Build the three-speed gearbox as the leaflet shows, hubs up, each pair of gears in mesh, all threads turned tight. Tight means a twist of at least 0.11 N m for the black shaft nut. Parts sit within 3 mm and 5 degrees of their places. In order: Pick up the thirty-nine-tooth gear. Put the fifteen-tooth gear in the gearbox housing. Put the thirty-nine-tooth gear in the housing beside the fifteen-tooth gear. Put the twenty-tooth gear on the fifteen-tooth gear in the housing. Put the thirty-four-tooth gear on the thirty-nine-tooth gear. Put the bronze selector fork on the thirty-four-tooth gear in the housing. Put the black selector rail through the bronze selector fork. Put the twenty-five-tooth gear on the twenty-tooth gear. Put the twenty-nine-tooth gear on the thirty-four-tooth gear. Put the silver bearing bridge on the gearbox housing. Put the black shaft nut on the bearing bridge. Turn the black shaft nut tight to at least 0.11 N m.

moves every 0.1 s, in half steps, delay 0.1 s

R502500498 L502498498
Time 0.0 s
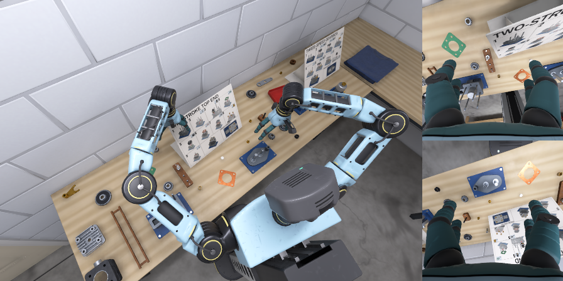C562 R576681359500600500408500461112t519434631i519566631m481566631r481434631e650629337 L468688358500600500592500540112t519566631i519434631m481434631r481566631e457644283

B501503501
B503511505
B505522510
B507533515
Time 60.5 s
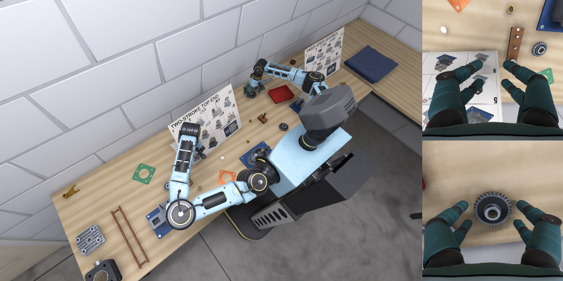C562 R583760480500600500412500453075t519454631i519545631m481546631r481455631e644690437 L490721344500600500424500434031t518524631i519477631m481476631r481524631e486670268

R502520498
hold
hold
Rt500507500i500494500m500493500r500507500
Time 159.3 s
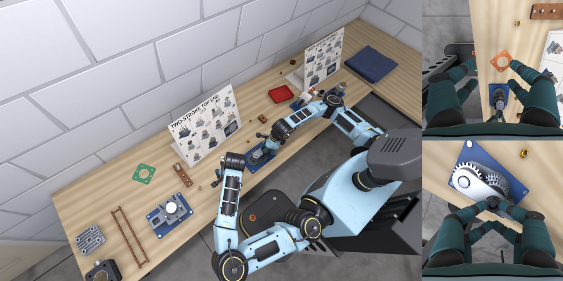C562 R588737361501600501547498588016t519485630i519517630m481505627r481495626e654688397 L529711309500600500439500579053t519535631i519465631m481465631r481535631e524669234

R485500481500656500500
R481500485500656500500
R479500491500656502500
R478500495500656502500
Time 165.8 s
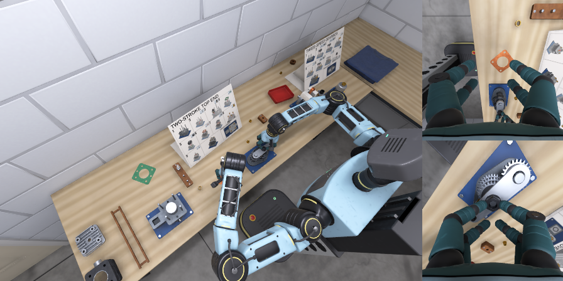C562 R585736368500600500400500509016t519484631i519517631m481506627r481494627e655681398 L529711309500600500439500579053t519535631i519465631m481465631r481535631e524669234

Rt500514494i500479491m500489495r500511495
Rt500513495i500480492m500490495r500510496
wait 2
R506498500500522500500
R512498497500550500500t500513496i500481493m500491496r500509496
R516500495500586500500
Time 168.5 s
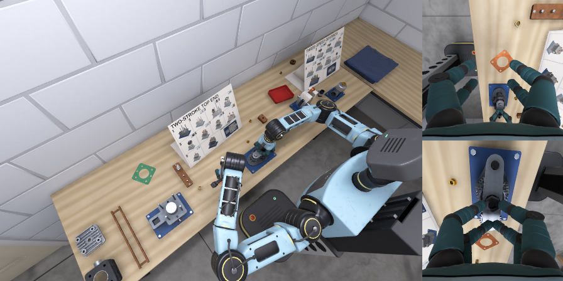C562 R580737361501600500551500414017t518484631i519517631m481506628r481493628e649693393 L529711309500600500439500579053t519535631i519465631m481465631r481535631e524669234

R499500522500650502500t500509497r500504499e504494504
R503500522500650502500
R507500522500648500500i500489496m500497499r500502499
R509500519500628500500t500508497i500490496m500498499
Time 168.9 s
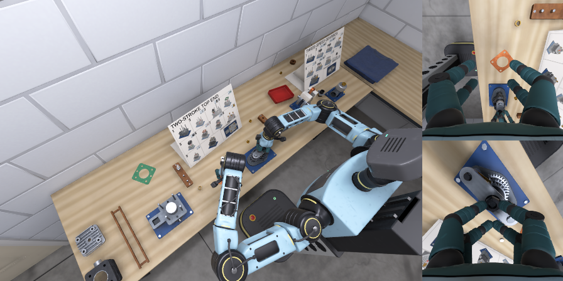C562 R580737364500600500472500404017t518484631i519517631m481506628r481493628e650693393 L529711309500600500439500579053t519535631i519465631m481465631r481535631e524669234

R511500513500602500500t500506498i500492497r500501499
R508500507500566500500t500502500i500497500m500499500r500501500
R506498504t500499500i500501500m500501500r500499500
Rt500496500i500503500m500503500r500497500
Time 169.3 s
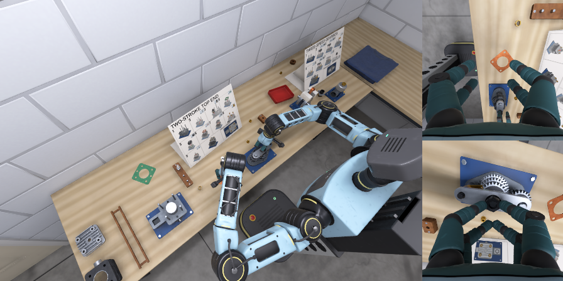C562 R581737366501600500433500426019t518483632i519518631m481507628r481493628e651694393 L529711309500600500439500579053t519535631i519465631m481465631r481535631e524669234

Rt500495500i500505500m500505500r500495500
Rt500494500i500506500m500511502r500489502
Rt500497500i500503500m500511502r500489502
Ri500500499m500510502r500491502
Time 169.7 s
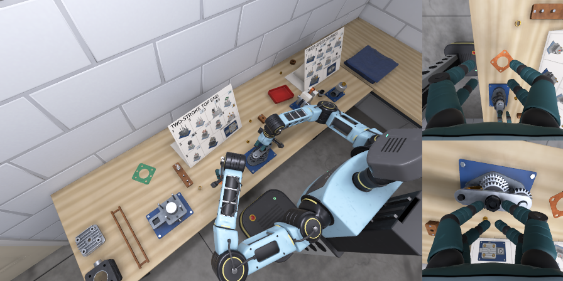C562 R581737366501600500432500427030t518477631i519523631m481515630r481484630e651694393 L529711309500600500439500579053t519535631i519465631m481465631r481535631e524669234

Ri500499500r500494502
Ri500499500r500497501
Rm500502501
Rr500499500
Rr500499500
hold
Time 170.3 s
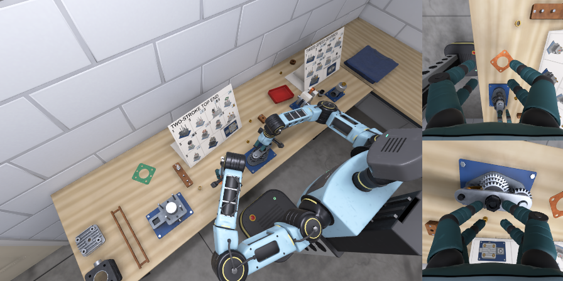C562 R581737366500600500432500427029t518477631i519522631m481522631r481478631e651694393 L529711309500600500439500579053t519535631i519465631m481465631r481535631e524669234

hold
R500496496500478502500
R497494492500450500500
R495494488502414500500
R495494482502384500500
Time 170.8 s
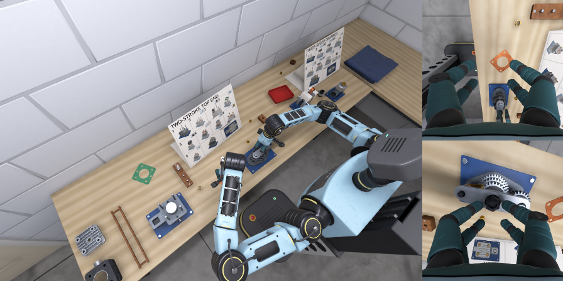C562 R580736366500600500449500414029t518477631i519522631m481522631r481478631e650693393 L529711309500600500439500579053t519535631i519465631m481465631r481535631e524669234

R497496478502364500500
R500496476500356500500
R505498478500352500500
R509500479500352498500
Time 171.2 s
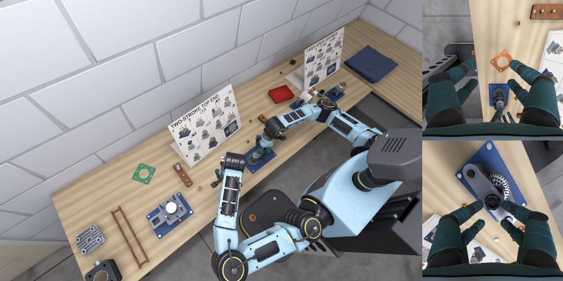C562 R580736362500600501523501403029t518477631i519522631m481522631r481478631e649690393 L529711309500600500439500579053t519535631i519465631m481465631r481535631e524669234

R515500481502352498500
R517500483502352500500
R521500485502352500500
R523498488500352500500
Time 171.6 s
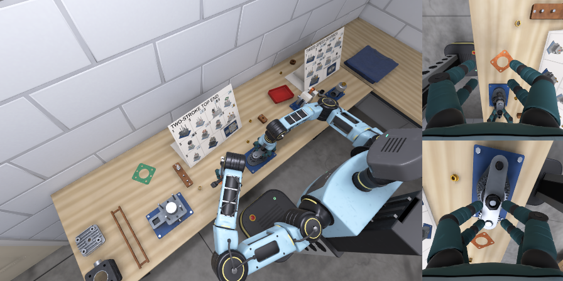C562 R582736359499600502587501450029t518477631i519522631m481522631r481478631e649688394 L529711309500600500439500579053t519535631i519465631m481465631r481535631e524669234

R526498494502352498500
R526500498502350498500
R524500504502350498500
R525500508500350498500
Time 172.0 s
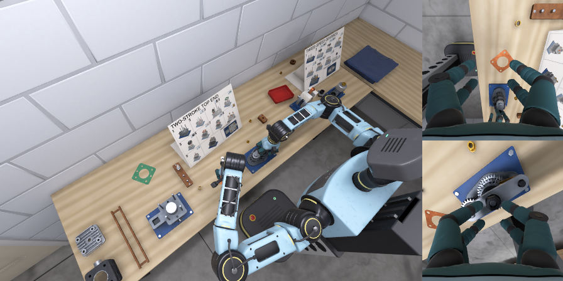C562 R585736359499600502595501530029t518477631i519522631m481522631r481478631e652685396 L529711309500600500439500579053t519535631i519465631m481465631r481535631e524669234

R521500513500352498500
R519498517500352498500
R515498519502352498500
R511500521502352498500
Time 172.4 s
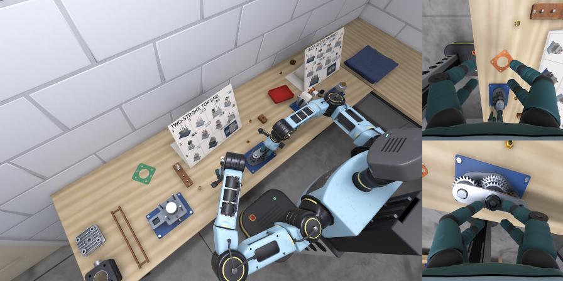C562 R588736361499600501544500590029t518477631i519522631m481522631r481478631e655683398 L529711309500600500439500579053t519535631i519465631m481465631r481535631e524669234

R505500522502352500500
R501500522500350500500
R497498522500350498500
R493498520502350498500
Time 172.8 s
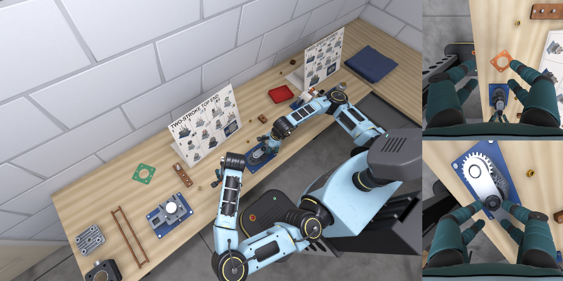C562 R588736364499600500464499593029t518477631i519522631m481522631r481478631e657681399 L529711309500600500439500579053t519535631i519465631m481465631r481535631e524669234

R489500519502352498500
R485504515502356498500
R487504511502374498500
R488504507500398500500t500506500i500495500m500495500r500505500
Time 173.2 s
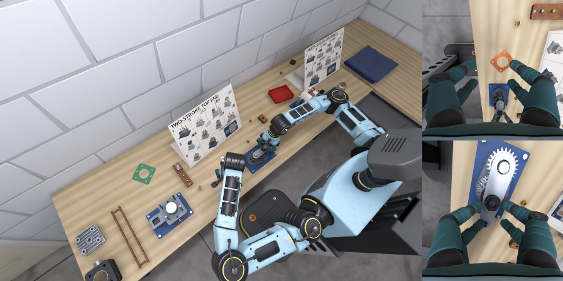C562 R586736367500600501408499540029t518477631i519522631m481522631r481478631e656680398 L529711309500600500439500579053t519535631i519465631m481465631r481535631e524669234

R494504502500436500500
R498502500500466500500t500506500m500495500r500505500
Rt501505500i500495500m500495500r500505500
R502500500t501504498i500495498m500495498r500505498
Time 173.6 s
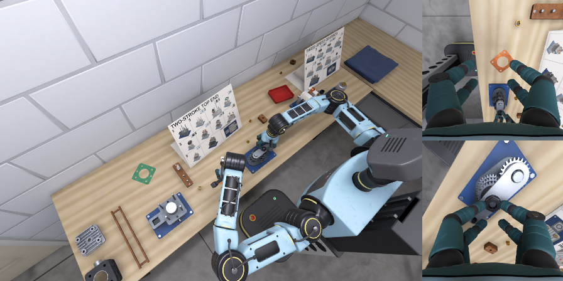C562 R585737368500600500401500513019t518483632i519518631m481517631r481483631e655680398 L529711309500600500439500579053t519535631i519465631m481465631r481535631e524669234

Rt500511495i500484493m500484493r500515493
Rt500517492i500475488m500477488r500522488
Rt500515494i500478491m500483492r500517492
Ri500478491r500511495
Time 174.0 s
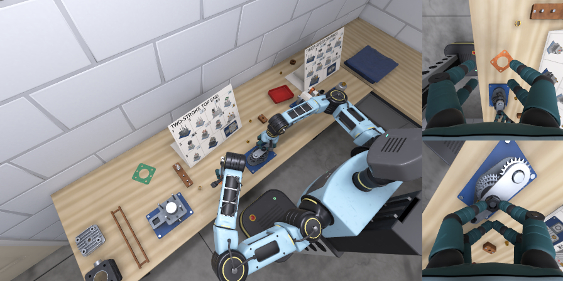C562 R585737368500600501401500513016t519484631i519517631m481506627r481494627e655680398 L529711309500600500439500579053t519535631i519465631m481465631r481535631e524669234

Ri500479491m500491496r500510496
Rt500514495
Rt500513495i500480492m500491496r500509496
Ri500481492m500492496r500508496
R502498500500504500500t500512496i500482493m500493497r500507497
R506498500500522500500
R510498497500548502500r500506497
R516500495500584502500i501483493
R519500491498614502500t500511496i501484494m500494498r500505498
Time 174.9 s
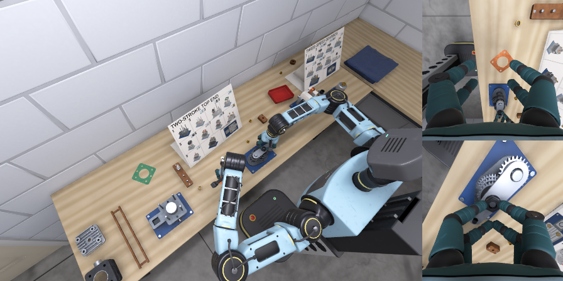C562 R585737367500600501404499528016t519484631i519517631m481506627r481494627e656680398 L529711309500600500439500579053t519535631i519465631m481465631r481535631e524669234

R519500487498634502500i501484494m500495498
R519500483498644500500t500510496i501485494r500504498
R515500479498648500500i501485494m500496498
R511500477498650500500i501485494r500504498
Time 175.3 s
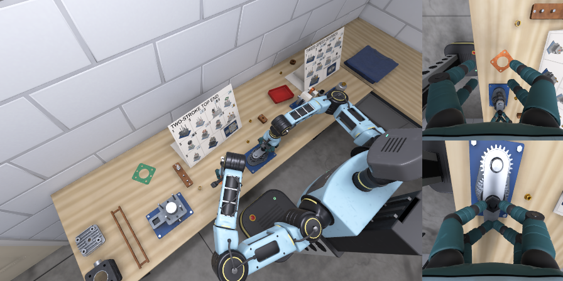C562 R588737365499600500446499584017t519484631i519517631m481506628r481494628e657682399 L529711309500600500439500579053t519535631i519465631m481465631r481535631e524669234

R506500476500650500500t500509497i501486495
R502500476500650500500
R496500476500648502500i501485494
R493500478500648502500
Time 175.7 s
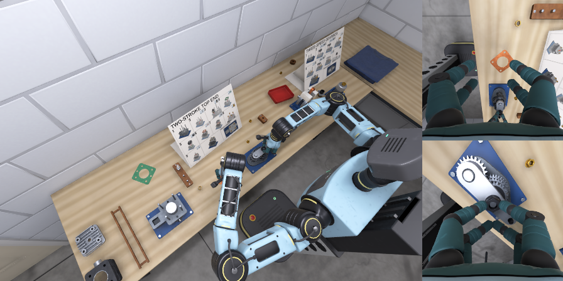C562 R589737362500600501525499597017t519484631i519517631m481506628r481494628e656684398 L529711309500600500439500579053t519535631i519465631m481465631r481535631e524669234

R489500481498648502500
R485498485498650502500i501485494
R483498489498650502500i501485494
R481498491498650502500i501485495
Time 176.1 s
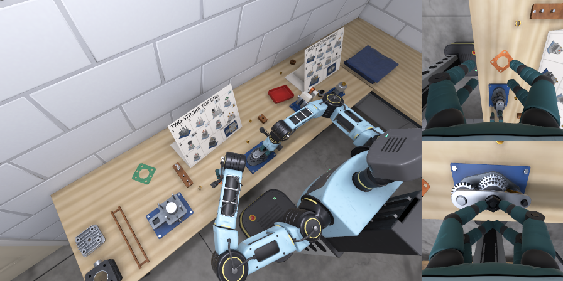C562 R586737359499600500588500548017t519484631i519517631m481506628r481494628e653686396 L529711309500600500439500579053t519535631i519465631m481465631r481535631e524669234

R480500497498648500500i501486494r500503498
R480500501498648500500i501486495
R480500505500648500500i501486495
R483498509500648502500i502486495
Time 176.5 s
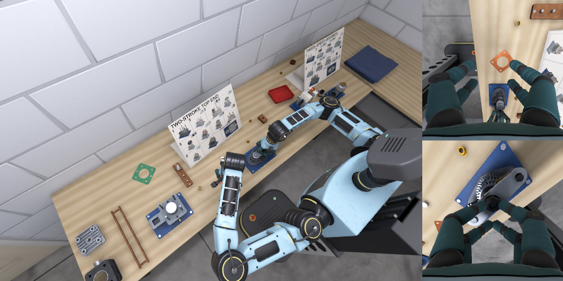C562 R583737359500600500595500469017t519484631i519517631m481506628r481493627e650688394 L529711309500600500439500579053t519535631i519465631m481465631r481535631e524669234

R485498513500650502500i502485494r500504498
R489498517500650502500i502485494
R493500520500650502500i502485494
R497500520500648502500i502485494
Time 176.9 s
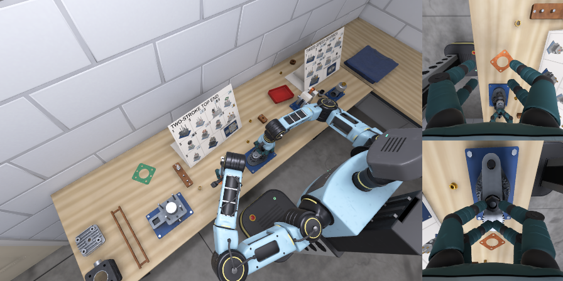C562 R580737361500600500542501409017t519484631i519517631m481506628r481493627e649691393 L529711309500600500439500580053t519535631i519465631m481465631r481535631e524669234

R501500522498648502500i502485494
R507500522498646500500t500510496i502486494r500505498
R509498519498626500500t500511496i502486495m500495498
R509500513500600500500t500508497i501489496m500496498r500504498
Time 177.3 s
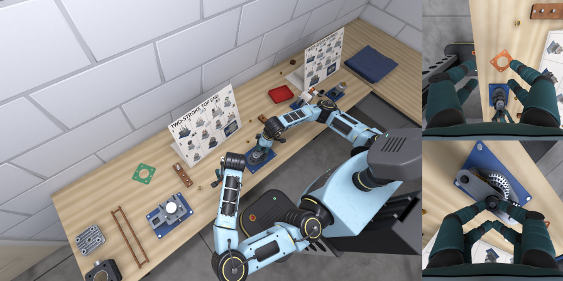C562 R580737365499600500463500407017t518484631i519516630m481506628r481493627e651693393 L529711309500600500439500579053t519535631i519465631m481465631r481535631e524669234

R507498508500564500500t500503500i500496499m500499500r500501500
Rt500499500i500501500m500501500r500499500
R504498502500514500500t500497500i500503500m500503500r500497500
Rt500495500i500505500m500505500r500495500
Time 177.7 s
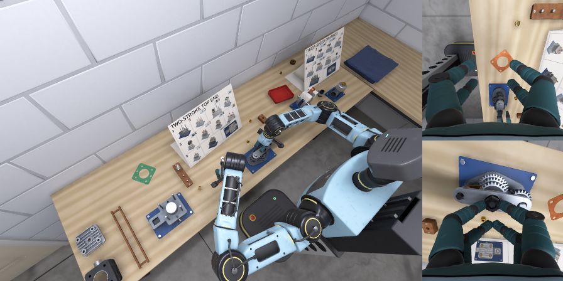C562 R581737366500600500433500426019t518482632i519518631m481507628r481492628e651694393 L529711309500600500439500579053t519535631i519465631m481465631r481535631e524669234

Rt500495500i500506500m500511502r500490502
Rt500497500i500503500m500511503r500490503
Rm500510503r500491503
Rt500501500r500494502
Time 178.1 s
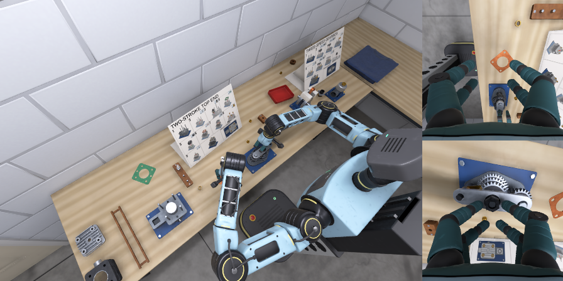C562 R581737366500600500432500426029t518477631i519522631m481516630r481484629e651694393 L529711309500600500439500579053t519535631i519465631m481465631r481535631e524669234

Rm500504501r500496501
hold
hold
R500496496500478502500
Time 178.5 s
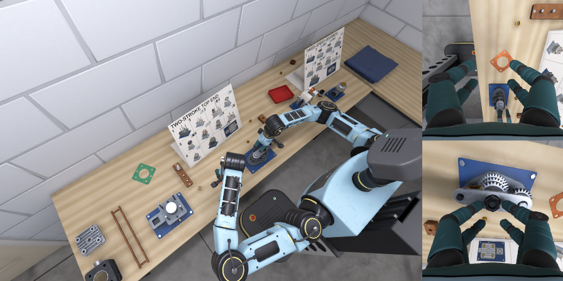C562 R581737366500600500432500426028t518478631i519522631m481521631r481479631e651694393 L529711309500600500439500579053t519535631i519465631m481465631r481535631e524669234

R497494492500452502500r500499500
R495492486500414500500
R495494482502386500500
R499496480502366500500
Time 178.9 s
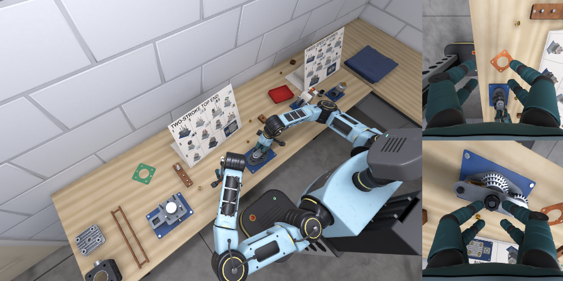C562 R580736365499600500465500406028t518478631i519522631m481521631r481478631e650693393 L529711309500600500439500579053t519535631i519465631m481465631r481535631e524669234

R502498476502358500500
R507498478502354500500
R511498477500352500500
R515498479500352498500
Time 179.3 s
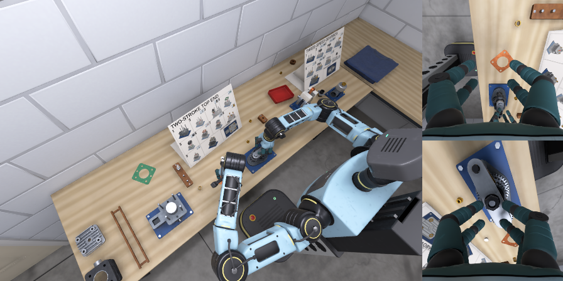C562 R580736361499600501542501409028t518478631i519522631m481521631r481478631e649690394 L529711309500600500439500579053t519535631i519465631m481465631r481535631e524669234

R517498483500352498500
R521500487502352500500
R523500490502352500500
R526498494500352500500
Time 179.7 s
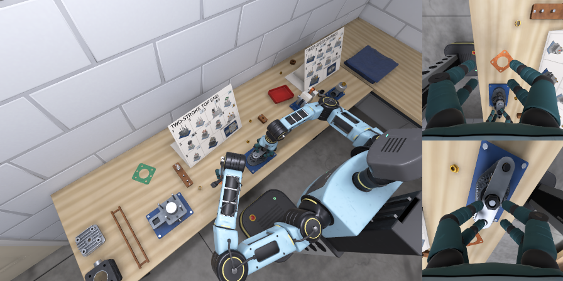C562 R583736359499600501595501468028t518478631i519522631m481521631r481478631e650687395 L529711309500600500439500579053t519535631i519465631m481465631r481535631e524669234

R526500500500352498500
R524498504500352498500
R523498509502352500500
R521500513502352500500
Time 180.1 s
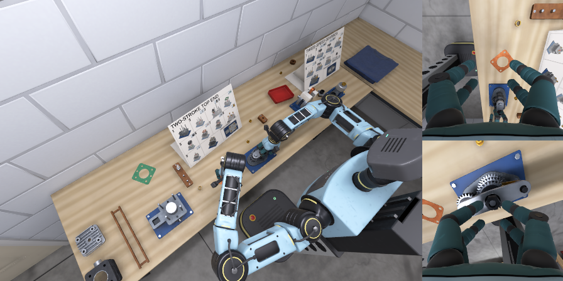C562 R586736359500600500588500547028t518478631i519522631m481521631r481478631e653685397 L529711309500600500439500579053t519535631i519465631m481465631r481535631e524669234

R519500515500352500500
R515498519500352500500
R511498521500352500500
R508500524502352500500
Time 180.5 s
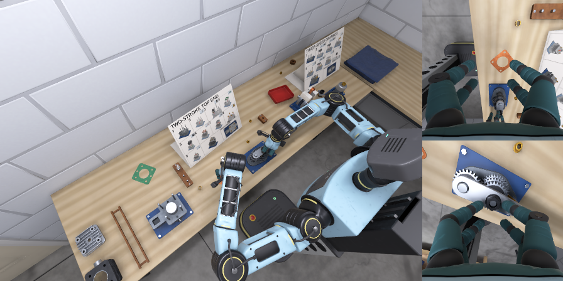C562 R588736362499600500526500597028t518478631i519522631m481521631r481478631e656683398 L529711309500600500439500579053t519535631i519465631m481465631r481535631e524669234

R502500524502352500500
R497498522502352500500
R491498521502352498500
R489500517502352498500
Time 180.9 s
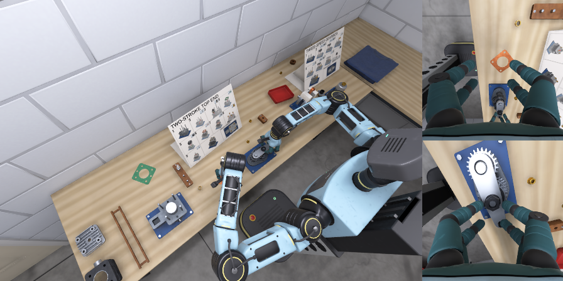C562 R588736365499600500447499585028t518478631i519522631m481521631r481478631e657681399 L529711309500600500439500579053t519535631i519465631m481465631r481535631e524669234

R485504515502356500500
R487504511500374500500
R488504507500400500500t500506500i500496500m500495500r500504500
R494502502500436500500
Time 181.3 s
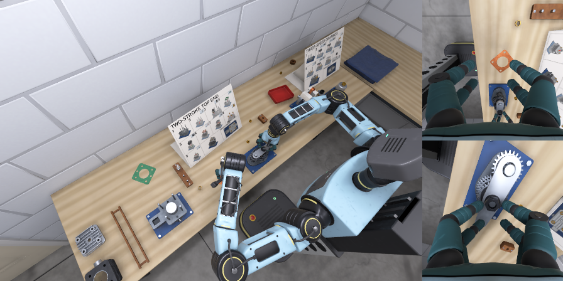C562 R585737367500600500404500529027t518479631i519522631m481521631r481479631e656680398 L529711309500600500439500579053t519535631i519465631m481465631r481535631e524669234

R498502500t500506500i500496500m500495500r500504500
Rt500501499i500496500m500495500r500504500
Ri500496500r500504500
Rt500505498i500496499m500495498r500504499
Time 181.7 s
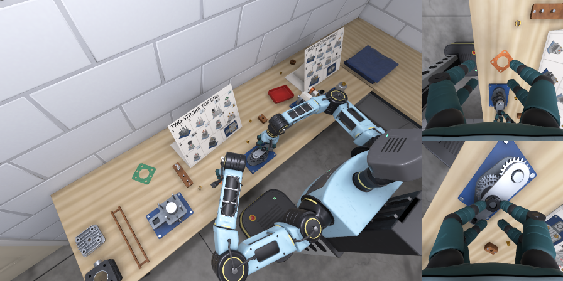C562 R585737368499600500401499515020t518482631i519518631m481515631r481483631e655680398 L529711309500600500439500579053t519535631i519465631m481465631r481535631e524669234

Rt500512496i500486495m500487494r500513495
Rt500518493i500478490m500479489r500521490
Rt500518493i500477489m500480490r500520490
Rm500488494r500512494
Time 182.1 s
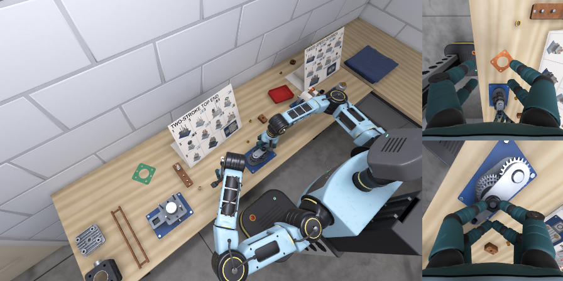C562 R585737367500600500401500515016t518485631i519517631m481505627r481493627e655680398 L529711309500600500439500579053t519535631i519465631m481465631r481535631e524669234

Rt500515494i500479491m500491495r500509495
Rt500514495i500481492m500492496r500508496
Rt500513495i500482493m500493497r500507497
Ri500483493m500494497r500506497
Rt500512496i500484494m500495498
R502498500500504500500r500505498
R504498500500522500500t500511496i500485494m500496498
R508500497500548500500r500504498
R514500495500584502500t500511496i500486494m500496498
R517500491500614502500i500486495m500497499
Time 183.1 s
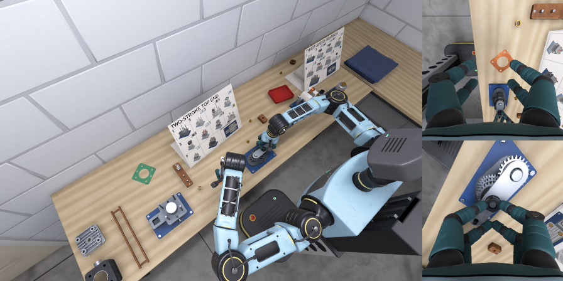C562 R586737367500600500405500530017t518484631i519517631m481505627r481493628e656680398 L529711309500600500439500579053t519535631i519465631m481465631r481535631e524669234

R519500487500636502500t500510497i500487495r500503499
R517500483498644500500
R515500481498648500500
R511500477498648500500
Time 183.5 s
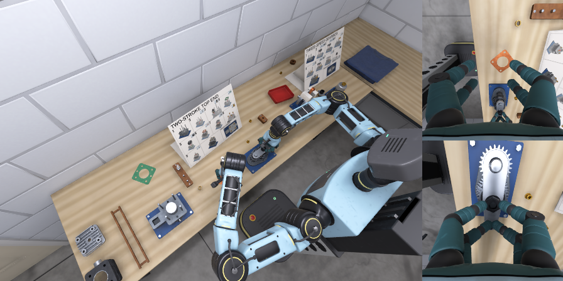C562 R588737365499600500448499585017t518484631i519517631m481505627r481492628e657682399 L529711309500600500439500579053t519535631i519465631m481465631r481535631e524669234

R507500478500648500500
R500500476500648502500t500509497i500488496m500498499r500502499
R497500478500648502500m500499499
R493500478500648502500i500488496
